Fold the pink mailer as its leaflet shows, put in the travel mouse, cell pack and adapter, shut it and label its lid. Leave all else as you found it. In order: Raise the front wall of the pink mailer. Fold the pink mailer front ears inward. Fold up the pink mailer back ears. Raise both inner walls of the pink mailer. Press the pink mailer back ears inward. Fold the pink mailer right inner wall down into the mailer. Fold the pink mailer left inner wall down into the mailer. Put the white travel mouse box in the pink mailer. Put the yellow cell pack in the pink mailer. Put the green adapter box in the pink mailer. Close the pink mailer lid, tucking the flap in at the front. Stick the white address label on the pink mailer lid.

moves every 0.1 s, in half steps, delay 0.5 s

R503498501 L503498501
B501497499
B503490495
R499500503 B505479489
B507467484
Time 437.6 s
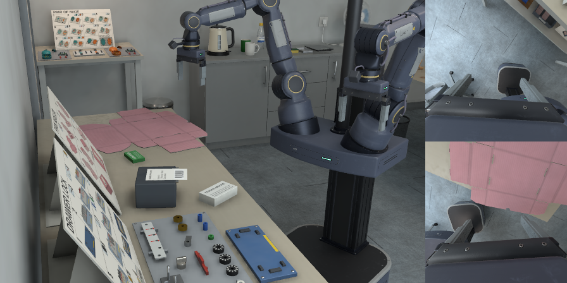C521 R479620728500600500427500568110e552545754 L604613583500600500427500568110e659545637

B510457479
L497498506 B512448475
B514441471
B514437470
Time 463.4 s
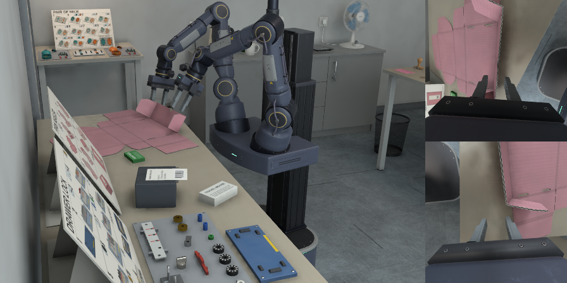C521 R441658772481596480417474451041e506565826 L464648731452585481571551548030e549564700

R503498501
hold
L503498501500500500470
hold
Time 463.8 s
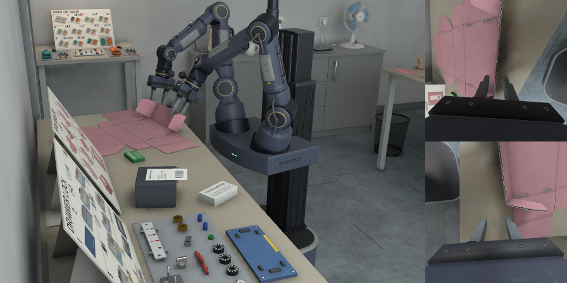C521 R441658772481596480417474451041e506565826 L462655729449583478569555547030e545564703

hold
hold
hold
hold
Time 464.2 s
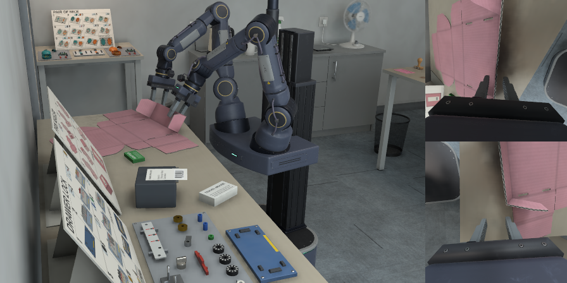C521 R441658772481596480417474451041e506565826 L461657728449583479569555547030e544565703

L508500502501502497500
L516498505504504491500
L522498506508506486500
L524498507509506484500
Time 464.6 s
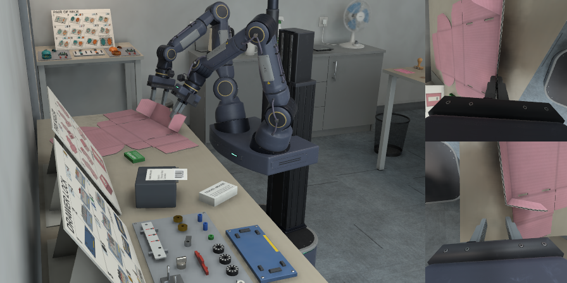C521 R441658772481596480417474451041e506565826 L460657728449583479569555548003e544565703

L524498507509506484500
L524498507509506484500
L524498507507506485500
L523498508508506486500
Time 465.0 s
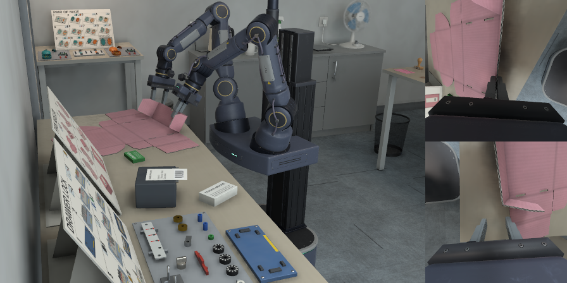C521 R441658772481596480417474451041e506565826 L463656729452586482572550548003e545565701

L519498506507504487500
L511500503
L505500502501502497500
hold
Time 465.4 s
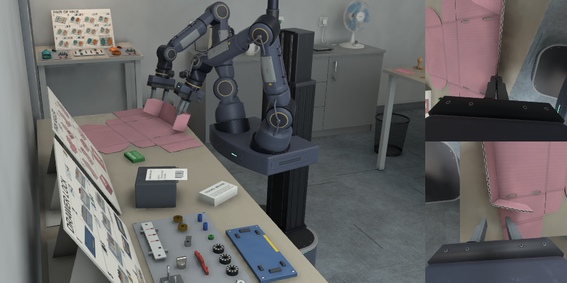C521 R441658772481596480417474451041e506565826 L467656731461591490579539547003e547565697

hold
hold
R509498491498500508500
R514498483494500515500
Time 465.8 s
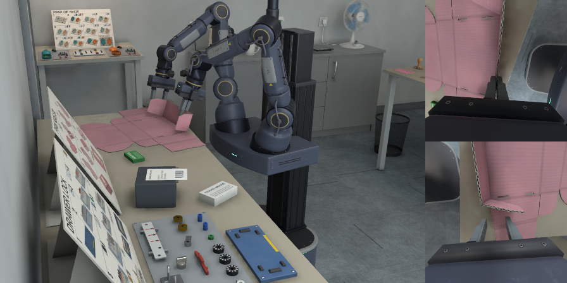C521 R441658772481596480417474451041e506565826 L469656732465594493582534547003e547565696

R519496476496500514500
R520498473
R521498468
R522498465
